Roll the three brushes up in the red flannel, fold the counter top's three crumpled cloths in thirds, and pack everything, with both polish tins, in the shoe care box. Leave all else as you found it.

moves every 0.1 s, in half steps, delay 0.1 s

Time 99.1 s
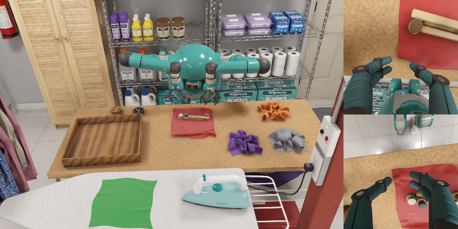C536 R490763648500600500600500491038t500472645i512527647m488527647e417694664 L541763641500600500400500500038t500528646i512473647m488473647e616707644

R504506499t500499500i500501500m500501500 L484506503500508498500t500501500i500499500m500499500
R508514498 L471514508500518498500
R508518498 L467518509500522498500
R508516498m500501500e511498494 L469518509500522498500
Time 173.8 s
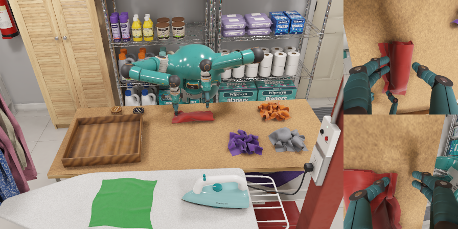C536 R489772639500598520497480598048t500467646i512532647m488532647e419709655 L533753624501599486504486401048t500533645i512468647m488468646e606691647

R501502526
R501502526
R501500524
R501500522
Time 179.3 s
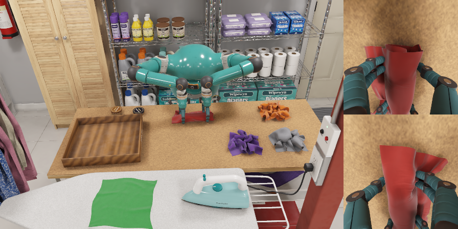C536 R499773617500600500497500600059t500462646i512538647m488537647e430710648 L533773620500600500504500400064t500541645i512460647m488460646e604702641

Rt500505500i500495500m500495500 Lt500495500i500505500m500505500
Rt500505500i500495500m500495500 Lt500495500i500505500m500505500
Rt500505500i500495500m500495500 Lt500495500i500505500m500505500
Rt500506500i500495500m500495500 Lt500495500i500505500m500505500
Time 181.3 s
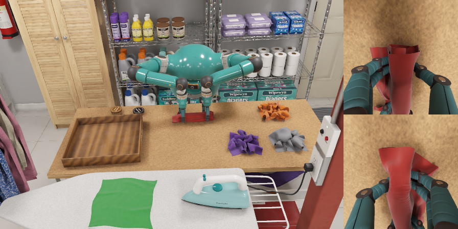C536 R499773617500600500497500600027t500479646i512525647m488521647e430710648 L533773620500600500504500400031t500525644i512476646m488477646e604702641

Rt500512496i500491498m500491497 Lt500495499i500504499m500504499
Lt500498500i500502500m500504499
hold
Lt500497500
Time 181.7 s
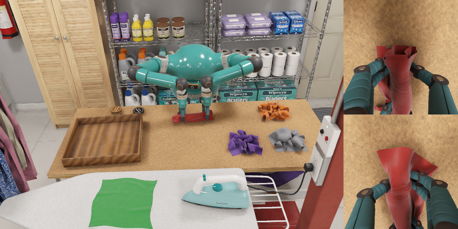C536 R499773617500600500497500600024t500481645i512524647m488520646e430710648 L533773620500600500504500400029t500524644i512478645m488477646e604702641

hold
Li500501500
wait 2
Li500501500
R502498500 L500500500
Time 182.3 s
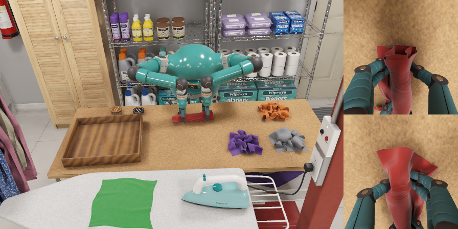C536 R499773617500600500497500600024t500481645i512524647m488520646e430710648 L533773620500600500504500400028t500524645i512479646m488477646e604702641

R502492500 L500494500
R500484498 L500486500t500496499m500505499
R500480498 L500482500i500502500
R500480500496500499500e501482506 L500480500496500501500t500496499m500505499
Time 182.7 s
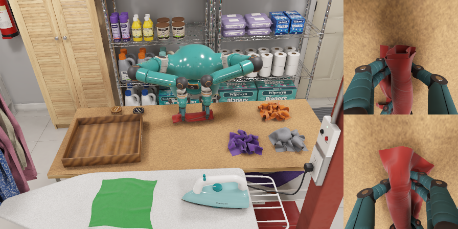C536 R499771617500600500497500600022t500482645i512523647m488519646e430709648 L533770620500600500504500400024t500521644i512479646m488480646e604701641

R500478500488500500500m500492498 L500478498488500500500t500496499i500504499m500504499
R499476496484500499500t500508497i500493498 L499474496484500499500t500495499i500504499m500504499
R500472492482500500500t500505499i500495499m500496500 L501472494482500500500t500494499i500505499m500504500
R500472490482500500500m500496499 L500472490481500498500t500494499i500505499m500504500
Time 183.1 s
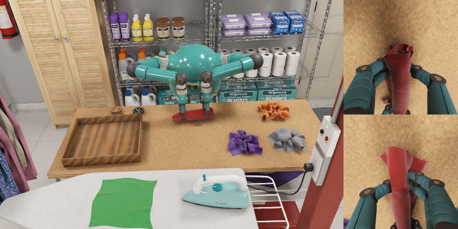C536 R499765616501599487497513599006t500491642i512516645m488512645e429705651 L533764618500599487504487401017t500517643i512482645m488485645e605698643

R501470487482500500500t500503500i500497500 L501468485481500498500i500505499m500504500
R500476488485500499500t500503499i500497499m500496499 L500474490485500499500t500495499i500506499m500504499
R499488494t500504499 L501488494t500495499i500506499m500504499
Ri500497499m500496499 Li500506499
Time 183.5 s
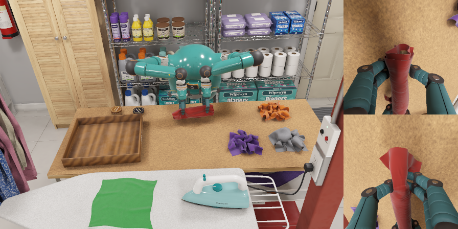C536 R499761614501598479497521598003t500492643i512514644m488511645e428703652 L533760616501598479504479402011t500514643i512484645m488488645e605694645

R500500500 Lt500495499m500503500
Rm500496499 Li500506499m500503500
Rt500504499 Lm500503500
Ri500498500 Lt500495498m500503499
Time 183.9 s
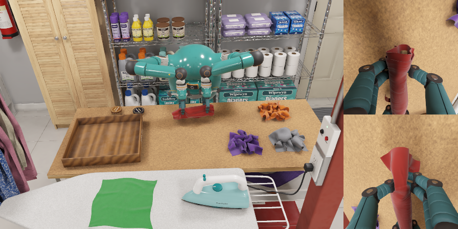C536 R499760614501598479497521598002t500493643i512513644m488510645e428703652 L533760616501598479504479402008t500513644i512485646m488490645e605695645

Rm500496499 Li500507498m500503499
Ri500497500m500495499 Lm500503499
Rt500504498
Ri500496499m500494498 Lt500495499
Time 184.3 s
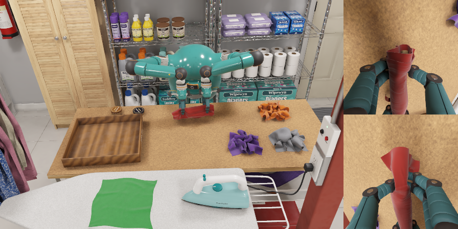C536 R499761614501598479497521598002t500493643i512513645m488510646e428703652 L533760616501598479504479402005t500512643i512487645m488491644e605695645

Rt500505498
R500500500496500501500 L500500502498500500500
R499502504488500500500 L499502506488500500500t500495498m500503499
R500504508482500500500 L500504508480500500500i500505499
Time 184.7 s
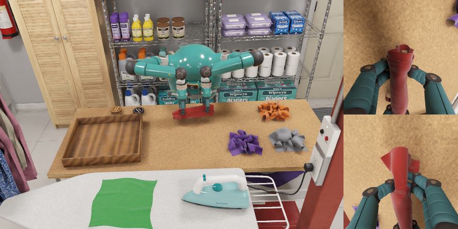C536 R499761614501597475497525597001t500493643i512512645m488510646e427702653 L533761617501597475504475403004t500511643i512488645m488491644e606694645

R500506512477500499500 L499504513477500499500t500495498
R499510515477500499500 L499508515479500498500e495484507
R497512517482500500500 L499512516484500499500i500505499m500503500
R500514518488500500500 L500514518487500499500
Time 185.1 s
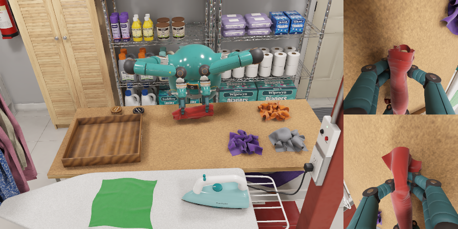C536 R499763617502592460497540592001t500493643i512512645m488510646e424702654 L533762619502592461504461408003t500510643i512489645m488492645e605692647

R500516520490500500500 L501514522487500499500m500504499
R499514523489500498500e497496505 L499514523490500500500
R498510521 L499512523t500495498i500505498
R500508518498500500500 L500510520498500500500m500504499
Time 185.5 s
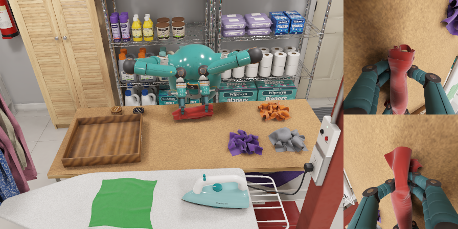C536 R499766621502589454497546589001t500493643i512512645m488510646e423702655 L533765624502589454503454411002t500510643i512490645m488492645e603691646

R500510518498500500500 L500510518
R500508518 L500508518
R500506518 L498506519498500498500
R500506518 L499506516
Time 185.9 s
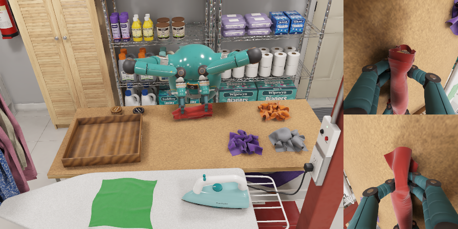C536 R499767625502588453497547588001t500493643i512512645m488510646e423702655 L533767628502588453503453412001t500510643i512490645m488492645e602691646

R499506516 L499506515
R499506515m500494498 L499506516
R499506515 L499506516
R500504512 L499504513
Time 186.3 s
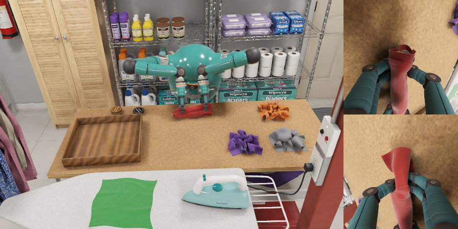C536 R498769629502588453497547588001t500493643i512512645m488510646e423702655 L533768632502588453503453412001t500510643i512490645m488492645e600691645

R502502508 L499502506
hold
R500500500498500500500
hold
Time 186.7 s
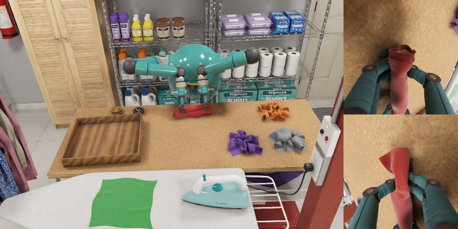C536 R499769629502588453497547588001t500493643i512512645m488510646e424703655 L533768632502588453503453412001t500510643i512490645m488492645e600691645

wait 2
Rt500500499i500499500m500499499 Lt500499500i500500499m500499500
Rt500493501i500503501m500505500 Lt500505502i500495501m500494501
Rt500489502i500505502m500508501 Lt500508502i500492501m500490501
Rt500489502i500505501m500508501 Lt500509502i500492502m500491501
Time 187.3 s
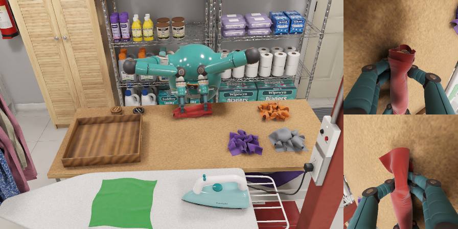C536 R499769629502588452497548588009t500487644i512514646m488513646e424702655 L533768632502588453503453412009t500513645i512487646m488488646e600691645

Rt500493501i500504501m500505501 Lt500506501i500495501
Lm500498500
hold
Rt500496500i500505500m500505500 Lt500504500i500496500m500496500
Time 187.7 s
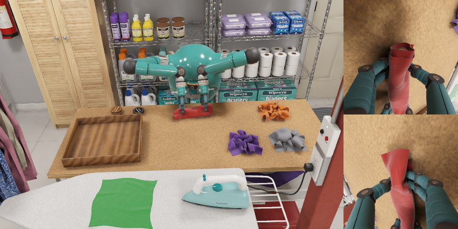C536 R499769629502588452497548588020t500481645i512517647m488518647e424702655 L533768632502588453503453412020t500519646i512482647m488482646e600691645

L500500502t500504500
Rm500504500 Lm500496500
hold
Rt500495500i500506500m500505500 Lt500505500i500495500m500495500
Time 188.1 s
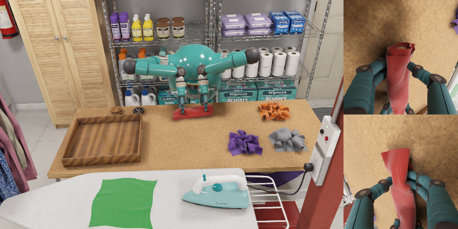C536 R499769629502588452497548588028t500477645i512522647m488522647e424702655 L533768632502588453503453412028t500523646i512478647m488478647e600691645

R500500502t500495500i500505500 Lt500505500i500495500m500495500
hold
hold
Rt500495500i500505500m500506500 Lt500505500i500495500m500495500
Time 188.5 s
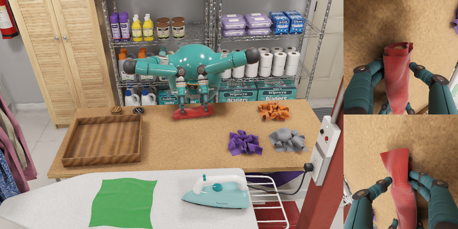C536 R499769630502588452497548588037t500473645i512526647m488526647e424702655 L533768632502588453503453412037t500528646i512474647m488474647e600691645

Rt500495500i500505500m500505500 Lt500505500i500495500m500495500
hold
hold
Rt500495500i500505500m500505500 Lt500505500i500495500m500495500
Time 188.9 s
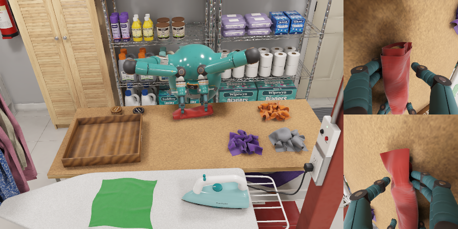C536 R499769630502588452497548588046t500468645i512531647m488531647e424702655 L533768632502588453503453412046t500532646i512469647m488469647e600691645

Rt500495500i500505500m500505500 L500500502t500505500m500495500
hold
hold
Rt500495500i500505500m500505500 Lt500505500i500495500m500495500
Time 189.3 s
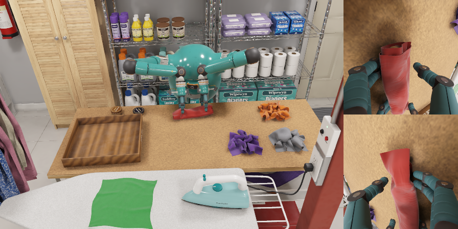C536 R499769630502588452497548588055t500463645i512535647m488535647e424702655 L533768633502588453503453412055t500537646i512465647m488465647e600691645

R498498502t500495500i500505500m500505500 Lt500505500i500494500m500495500
L500498500
hold
Rt500495500i500505500m500505500 Lt500505500i500495500m500495500
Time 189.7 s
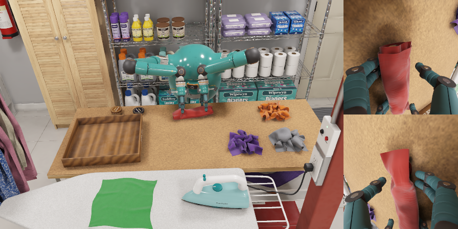C536 R498769630502588452497548588064t500459645i512540647m488540647e424702655 L533768633502588453503453412064t500541646i512460647m488460647e600691645

Rt500495500i500506500m500506500 Lt500505500i500495500m500495500
Ri500505500m500505500
hold
R500494500504500499500 L500494502502500502500
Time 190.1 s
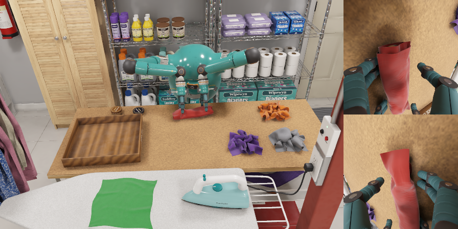C536 R498769630502588452497548588073t500454645i512545647m488545647e424702655 L533768633502588453503453412073t500546646i512455647m488456647e600691645

R500476498515500501500 L500476502513500501500m500499500e515488513
R500460498523500501500 L500460502520500500500
R502456498527500501500 L498454502523500501500
R500456498527500501500 L500458498523500501500
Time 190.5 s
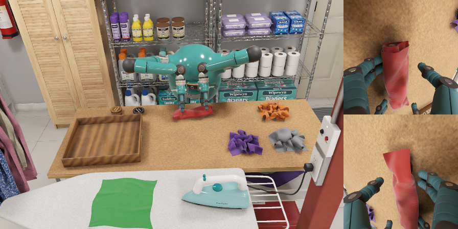C536 R498763630501593463497537593074t500454645i512545647m488545647e423699657 L533762633502593462503462407074t500546646i512455647m488455647e604688648

R495458495525500501500 L507460494523500501500
R490460490520500500500e500486508 L514462489521500502500
R483462485518500500500 L525464483520500500500
R476464481518500500500 L534466477520500500500
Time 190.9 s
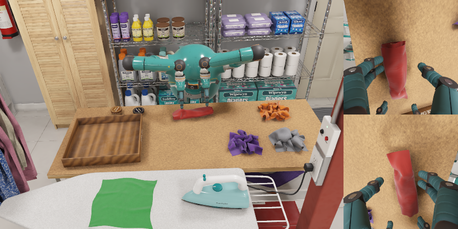C536 R496753628501598482497518598074t500454645i512545647m488545647e423697658 L536753631501598480504480402074t500546646i512455647m488455647e609689650

R468466474518500500500 L545468470520500500500
R463468469519500502500 L552470465520500500500
R458468466519500502500 L559472461520500500500
R461474469516500501500 L556476464516500501500e527508511
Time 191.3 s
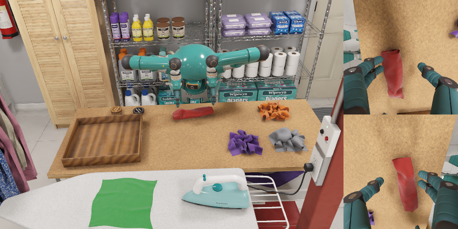C536 R490746623501600494497506600074t500454645i512545647m488545647e422698658 L545747626501600494504494400074t500546646i512455647m488455647e617692652

R478486482 L532486479508498500500
R493496495 L509496494
L500500500500500500500
hold
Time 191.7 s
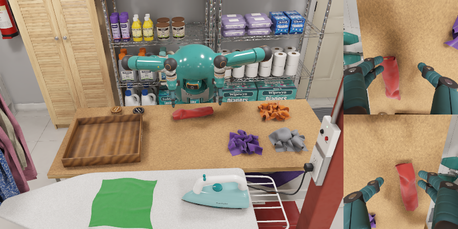C536 R485743620501600500497500600074t500454645i512545647m488545647e421698658 L551744622500600500504500400074t500546646i512455647m488455647e619692653

hold
hold
B501503500
B501508500
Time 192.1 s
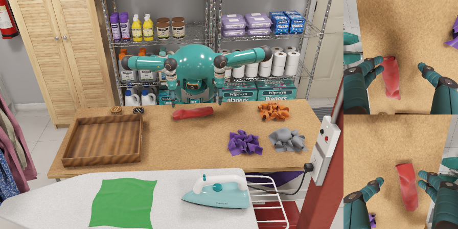C536 R486743620501600499497501600074t500454645i512545647m488545647e422698658 L551744622500600500504500400074t500546646i512455647m488455647e619692653

B502513500
B503517500
B504521500
B504525499
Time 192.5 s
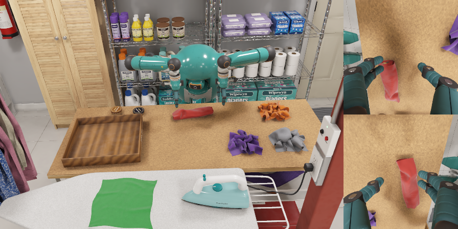C536 R494743618501600499497501600074t500454645i512545647m488545647e429698657 L559744620500600500504500400074t500546646i512455647m488455647e626692651

B504529499
B505532500
B506534500
B506535500
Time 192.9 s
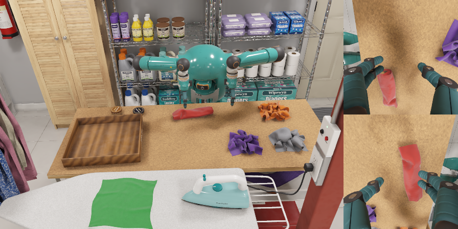C536 R508743615501600499497501600074t500454645i512545647m488545647e442698654 L573744617500600500504500400074t500546646i512455647m488455647e640692648

B506536499
B506537499
B506537499
B506536500
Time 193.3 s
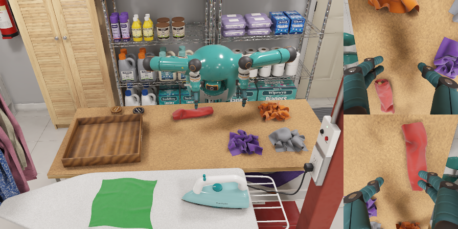C536 R524743612500600499497501600074t500454645i512545647m488545647e458698651 L589744613500600500504500400074t500546646i512455647m488455647e655692645

B506535500
B506533500
B505530500
B504527500
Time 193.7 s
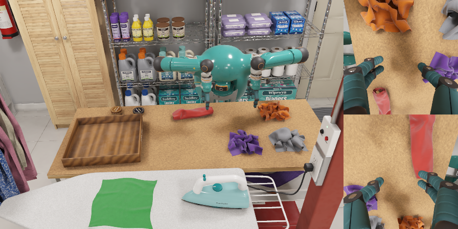C536 R537743609500600499497501600074t500454645i512545647m488545647e472698648 L602744611500600500504500400074t500546646i512455647m488455647e670692641

B504523499
B503519499
B502515500
L498500500 B502511500
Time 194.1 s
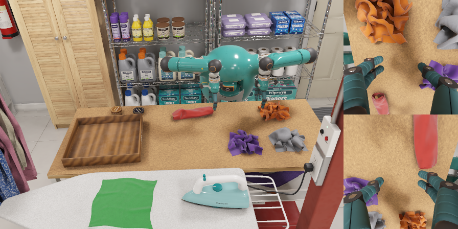C536 R546743607500600499497501600074t500454645i512545647m488545647e481698646 L611744609500600500503500400074t500546646i512455647m488455647e678692639

B501506500
hold
hold
R504502489500504500500t500504500i500497500m500497500 L493502485500514500500t500497500i500503500m500503500
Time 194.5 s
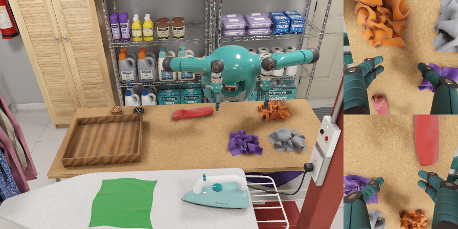C536 R546743607500600499497501600074t500454645i512545647m488545647e483698646 L612744609500600500503500400074t500546646i512455647m488455647e680692639

R513506475500510500500t500512500i500488500m500488500 L490504469500528500500t500489500i500511500m500512500
R516508470500512500500t500512500 L486506462500534500500t500488500i500511500
R514508470500510500500t500512500i500488500m500488500 L484506464500534500500t500488500i500512500m500512500
R513508473500510500500t500512500i500488500m500488500 L485506466500534500500t500488500i500512500m500512500
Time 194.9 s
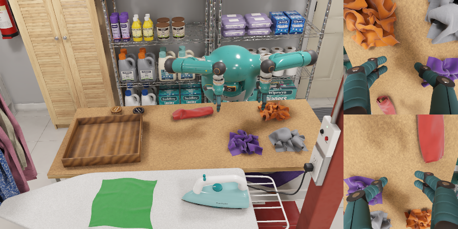C536 R549745601500600500505500600052t500465645i512535647m488535647e487699642 L609745601500600500480500402053t500535646i512465647m488466647e675695635

R513508475500512500500t500512500i500488500m500488500 L487508468500534500500t500497499i500503499m500503499
R515508474500512500500t500503499i500497499m500497499 L487510468500534500500t500489497i500509498m500509498
R515510474500510500500t500510497i500492498m500492498 L487510468500534500500t500498500i500502500m500501500
R513510475500510500500t500501500i500498500m500499500 L488510470498534500500t500490498i500508499m500507499
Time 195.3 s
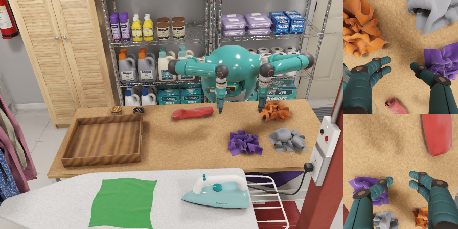C536 R553747595500600500514500599030t500477644i512524646m488524646e492700639 L605747593500600501453500412035t500526645i512473646m488474646e670698631

R511510475500510500500t500510498i500492499m500492499 L488508470498534500500t500500501i500501501m500501501
R512510477498512500500t500499502i500499501m500499501 L488510472500534500500t500495499i500504499m500504499
R512512477498512500500t500503500i500497500m500497500e519498492 L486510472500534500500t500503502i500500501m500500501
R512512479500510500500t500497502i500501501m500501501 L488510474500534498500t500502501
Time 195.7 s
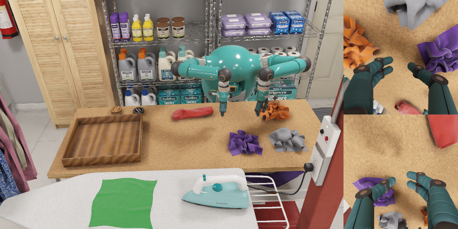C536 R555749590500600500522500597024t500480645i512521646m488521646e496701637 L603749587500600500432500427030t500523645i512476646m488476646e665700628

R512512479500510500500 L489512476500534498500t500503501
R512514479500510500500 L489514476500532500500
R512512479500510500500 L487514476498530500500
R512512481500510500500t500499500 L487514478498530500500
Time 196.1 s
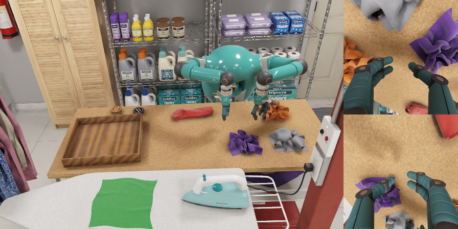C536 R558752585500600500530500595026t500478646i512521647m488522647e501702634 L600752582501600500416500446033t500525645i512476647m488476647e661703626

R510514481500510500500 L490514480500530500500
R510516481500510500500 L490514480500528500500e480506494
R510518481500510500500 L489516478500528500500
R511518483498510500500 L490518480500530500500
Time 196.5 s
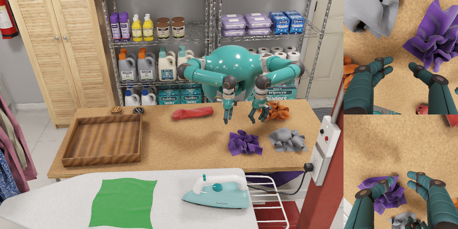C536 R560756581500600500537500593027t500477646i512521647m488522647e505704632 L598756577501600500406501466033t500525645i512476647m488476647e656705624

R511518483498510500500 L488520482500530500500
R511518483500510500500 L488520482500528500500
R509520484500510500500 L490520482500528500500
R509520484500510500500 L490522484500530500500
